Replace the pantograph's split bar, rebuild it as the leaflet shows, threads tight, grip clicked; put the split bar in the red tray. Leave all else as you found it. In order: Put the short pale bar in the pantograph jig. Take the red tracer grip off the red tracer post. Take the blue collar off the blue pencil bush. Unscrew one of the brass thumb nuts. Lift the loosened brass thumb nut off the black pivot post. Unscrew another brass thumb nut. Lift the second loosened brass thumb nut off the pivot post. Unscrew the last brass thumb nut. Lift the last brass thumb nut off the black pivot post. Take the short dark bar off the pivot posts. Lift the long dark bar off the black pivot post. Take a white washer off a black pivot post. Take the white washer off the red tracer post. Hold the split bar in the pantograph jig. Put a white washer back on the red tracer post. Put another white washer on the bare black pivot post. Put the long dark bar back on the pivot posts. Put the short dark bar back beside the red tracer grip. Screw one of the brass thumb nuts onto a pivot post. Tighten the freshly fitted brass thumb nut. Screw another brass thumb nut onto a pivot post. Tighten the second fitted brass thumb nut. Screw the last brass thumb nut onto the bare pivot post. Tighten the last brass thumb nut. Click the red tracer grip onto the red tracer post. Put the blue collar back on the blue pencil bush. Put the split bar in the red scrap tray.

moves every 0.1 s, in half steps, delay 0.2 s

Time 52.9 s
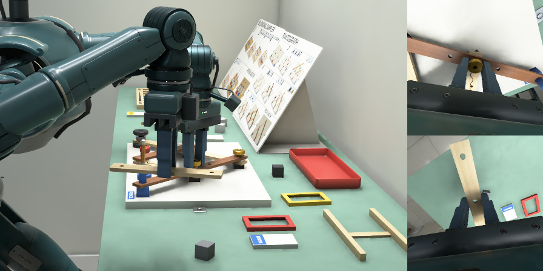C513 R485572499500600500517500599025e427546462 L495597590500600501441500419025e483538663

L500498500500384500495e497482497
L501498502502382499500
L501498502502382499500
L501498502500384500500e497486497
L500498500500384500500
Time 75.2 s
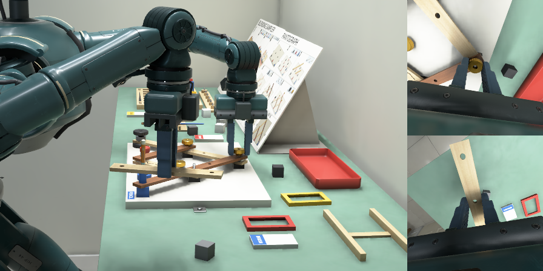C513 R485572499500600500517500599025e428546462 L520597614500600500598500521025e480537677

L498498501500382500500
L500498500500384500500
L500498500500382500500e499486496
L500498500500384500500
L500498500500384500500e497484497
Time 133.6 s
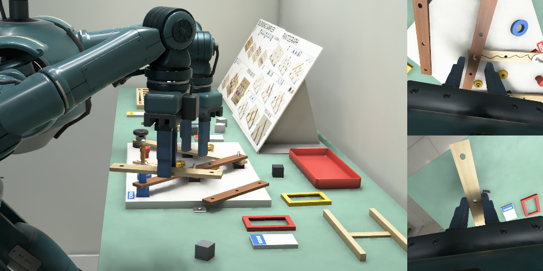C513 R485572499500600500517500599025e428547462 L495590590500600501429499570037e482534663

L500536500
L500524500
L500512500
hold
hold
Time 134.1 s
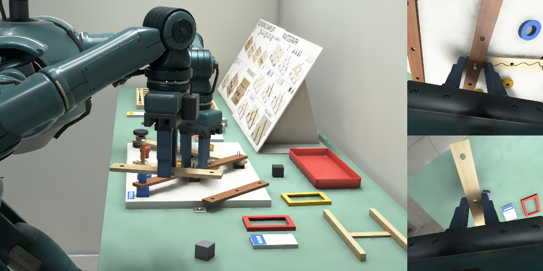C513 R485572499500600500517500599025e428547462 L495599590500600501429499570037e483538663

hold
L500498500500500500482
hold
L500500500
hold
hold
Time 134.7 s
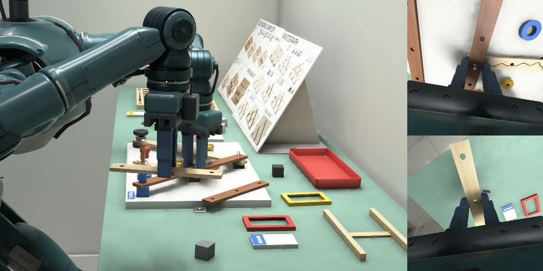C513 R485572499500600500517500599025e428547462 L495599590500600501429499570025e483539663

hold
L500492500500500500494
L500476500e497480500
L500460500
L500450500
L500446500
L500444500
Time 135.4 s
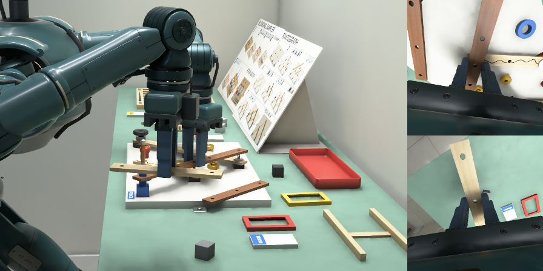C513 R485572499500600500517500599025e428546462 L495594590500600501429500570024e483535663

L500446500
L500444500
L502446496
L505446490
L519460470
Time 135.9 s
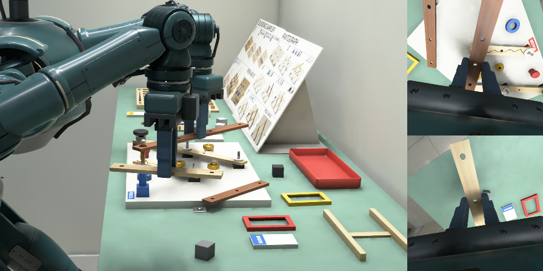C513 R485572499500600500517500599025e428546462 L495579590500600501429500570024e481529663

L539488443
L545526438e504510431
L529568460e507528459
L513594484e511544488
L505604496e513554500
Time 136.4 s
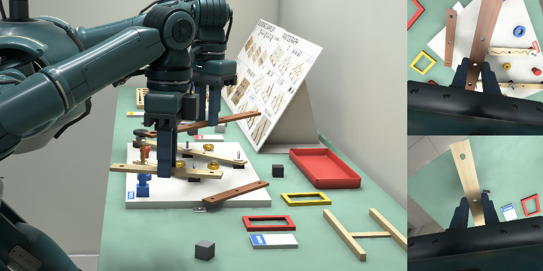C513 R485572499500600500517500599025e428547462 L502574580499600501429499570024e481526651

L502600499e510550502
L500584500e507542502
L500560500e504530499
L500538500
L500520500
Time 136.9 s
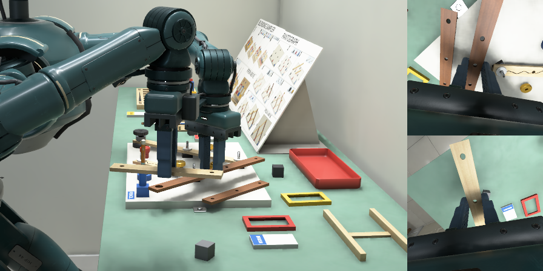C513 R485572499500600500517500599025e428546462 L504599578500600501429499570024e484539649

L498508501
hold
hold
hold
L500502500500500500511
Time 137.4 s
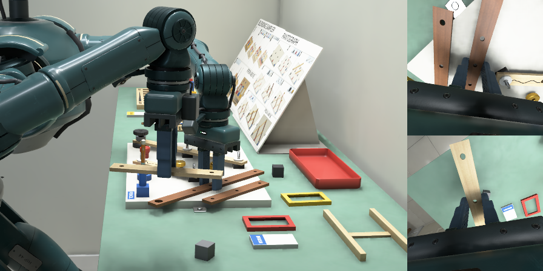C513 R485572499500600500517500599025e427546462 L504604578500600501429500570024e484541649

hold
hold
hold
L500490500
L500472500
L500452500497512503500
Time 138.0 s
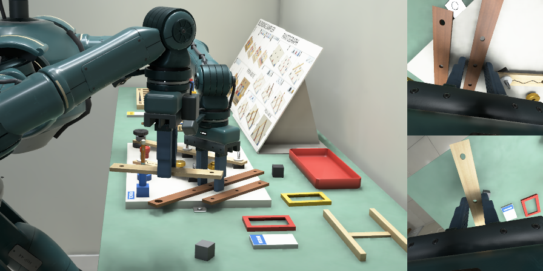C513 R485572499500600500517500599025e427546462 L504604578500600501429500570035e484541649

L499440498494536508500
L497440503492562512500
L492452512492582518500
L492468525493594522500e501504502
L492484533495598525500e500504494
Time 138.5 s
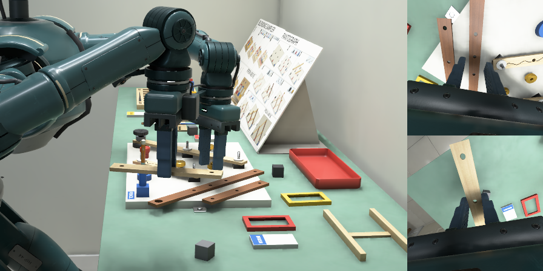C513 R485572499500600500517500599025e427546462 L503592578494600497449499586035e484538651

L493492538501598526500
L493498541505598525500e498490473
L494500539509598523500e492460462
L498498544514598520500e488444455
L501498544517598517500e485450460
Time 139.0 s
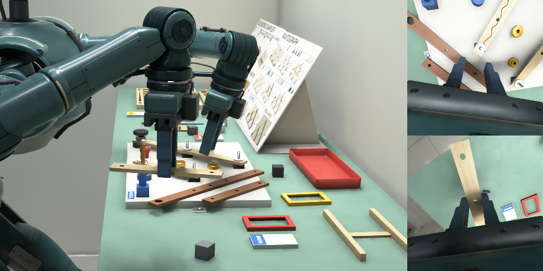C513 R485572499500600500517500599025e428547462 L501587586473596511536500593035e484538648

L505498543520598514500e483456465
L507498542525598510500e485464473
L508496540526598506500e483456483
L511496538525596502500e482448497
L513496536526598496500e482450513
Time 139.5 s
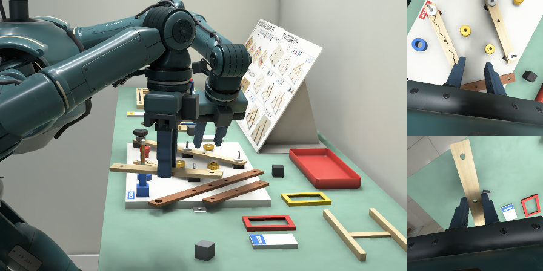C513 R485572499500600500517500599025e428547462 L502587598486586549596500528035e480526639

L514500535525596492500e485456529
L516502534524596488500e486458539
L515510527520594486500
L513522521517592483500e494482552
L508530512511572485500
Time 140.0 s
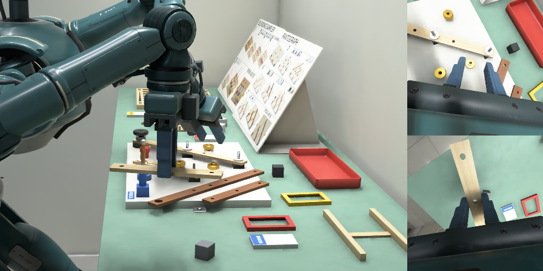C513 R485572499500600500517500599025e428546462 L506586608542571556580500441035e475513644

L501532507506542492500
L500526506502518496500
hold
hold
hold
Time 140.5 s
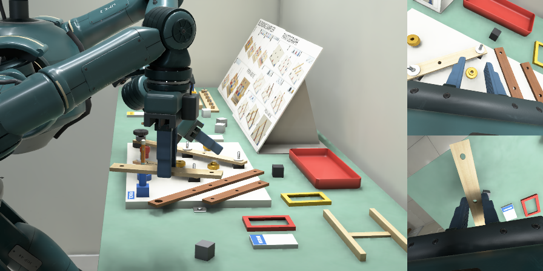C513 R485572499500600500517500599025e428547462 L507593612573561530538501407035e475511652

hold
L502512499
L502524499500498500500
L501530502
L501530502
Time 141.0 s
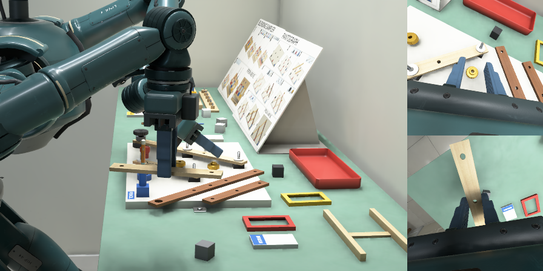C513 R485572499500600500517500599025e428547462 L507595612573561530538500407035e475512652

L500526500
L499520498
hold
hold
L500500500
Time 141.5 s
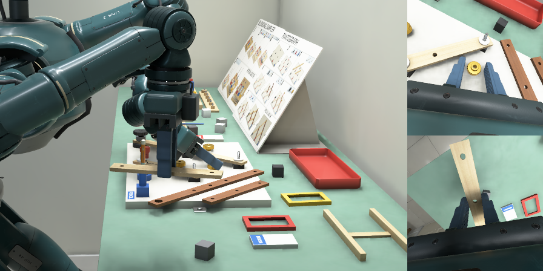C513 R485572499500600500517500599025e428547462 L507602612573561531538501408035e478517649

hold
L500500500500500500483
hold
L500502500
hold
L500498500
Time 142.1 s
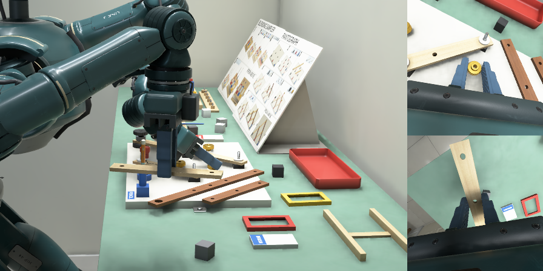C513 R485572499500600500517500599025e428547462 L507602612573561531538500408025e478517649

L500478500500500500493
L500458500498500501504
L500456500498500504500
L500466500498498507500
L499474498493492516500
L497478500488488529500
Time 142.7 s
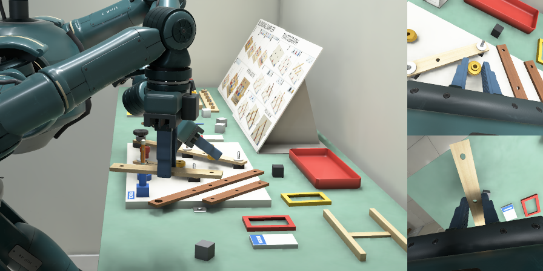C513 R485572499500600500517500599025e428547462 L507595612572562530538500408025e476513652

L496482501480486538500
L494486500477484544500
L493488498472482547500
L493492498468480551500e501526557
L493494498463478552500
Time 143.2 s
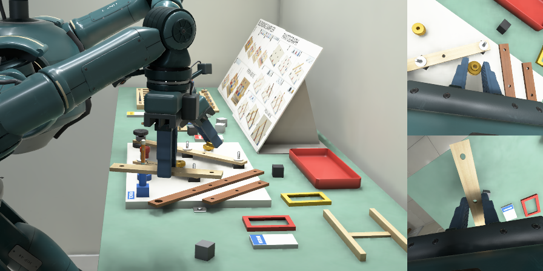C513 R485572499500600500517500599025e428547462 L506590612548583527548500412025e474512665

L492496497462478554500
L490500498460478552500
L489502496456478550500
L489504496455478546500
L492506497455480543500e494560545
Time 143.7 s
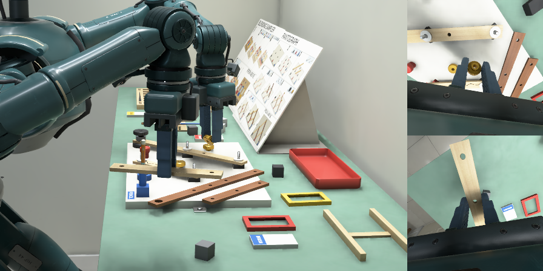C513 R485572499500600500517500599025e427546462 L504588611498600500565501424025e475523680

L492508497457480539500
L492510497460482534500
L492514497465484527500
L493518498470486523500
L496522498480492514500
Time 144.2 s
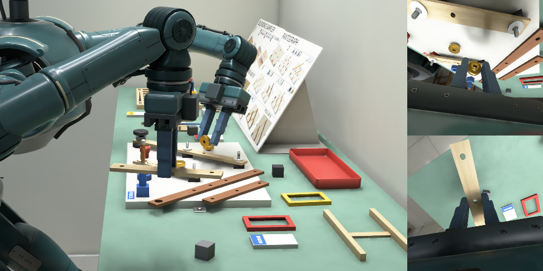C513 R485572499500600500517500599025e428547462 L501590610466584458578500438025e473540692

L497528500490496506500
L499538498e500520500
L500546500498500501500e502520496
L500532500e503514495
Le500502500
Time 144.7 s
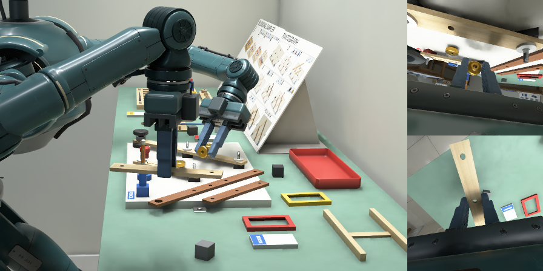C513 R485572499500600500517500599025e428546462 L500597609460571442582500443025e471551696

hold
hold
L500502500498500501500
L500502500497502503500
L500502500495502504500
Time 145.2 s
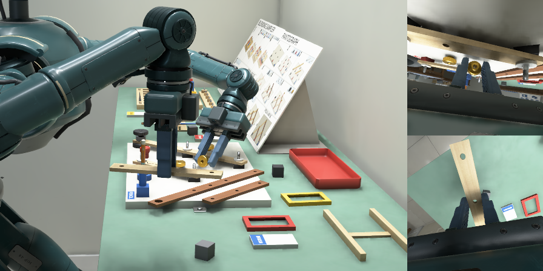C513 R485572499500600500517500599025e427546462 L500601609460571442582500443025e471552696

L499504498495500504500
hold
L500502500498500501500
L501502502498500501500
L500502500
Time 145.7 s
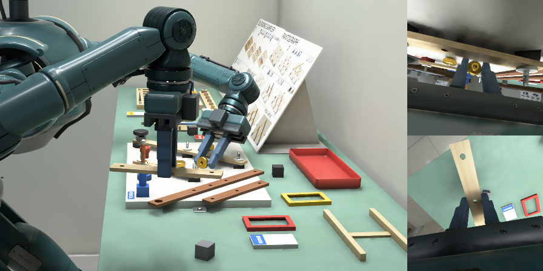C513 R485572499500600500517500599025e428546462 L500602609457568440582501443025e471554695

L500502500
hold
hold
L500500500500500500513
hold
hold
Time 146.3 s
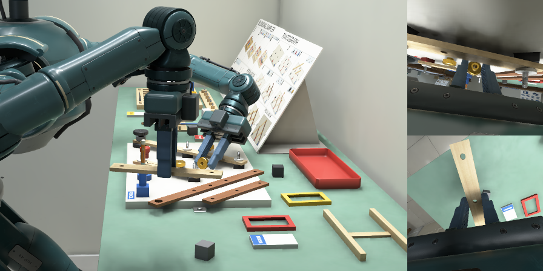C513 R485572499500600500517500599025e428546462 L500602609457567439582501443025e471555695

hold
hold
hold
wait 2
L500496500
L500490500
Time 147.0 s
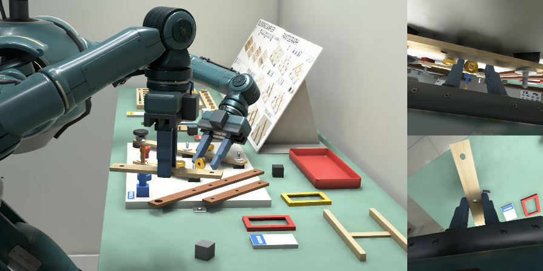C513 R485572499500600500517500599025e427546462 L500602609457567439582501443038e471555695

L500476500508500494500
L503460503521500485500
L505456506536500474500
L505466506548500467500e509410477
L506476508555500463500e510406462
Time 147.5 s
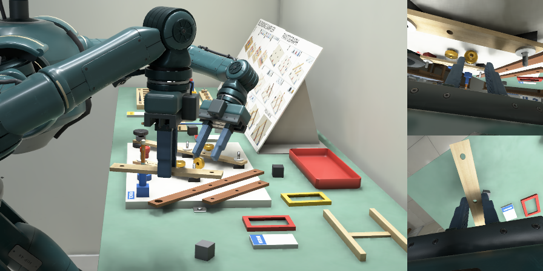C513 R485572499500600500517500599025e428546462 L501596610463576447582500443038e472550696

L506480508557500462500e508408451
L506480508551500464500e506418445
L505482506543502471500
L501488504528502481500
L501496502513500491500
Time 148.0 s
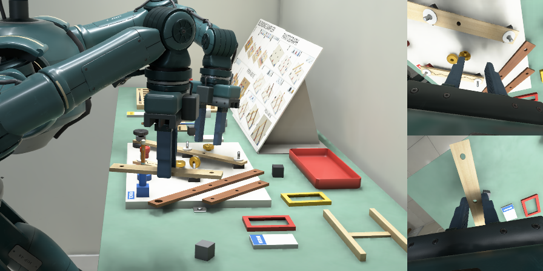C513 R485572499500600500517500599025e428546462 L502590612493599491582500443038e474526685

hold
hold
hold
L492508499515502495495
L483516501532502491500
L477522501546504487500
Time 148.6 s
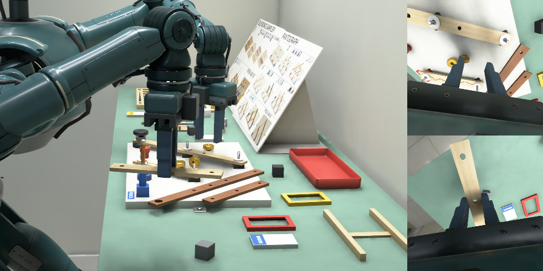C513 R485572499500600500517500599025e428546462 L503589612499600501582501443038e474521680

L474524501551506486500e509472400
L476522500549508487500
L482516500541508489500
L490510501523504493500
hold
